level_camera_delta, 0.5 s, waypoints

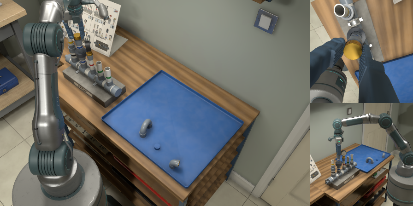R -338 909 1143, -1 100 1, 98 0 18, 31. Base. Camera 1209, 1 78 63, 100 -1 0

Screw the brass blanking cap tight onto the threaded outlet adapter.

R501503501499500500510 B500500500
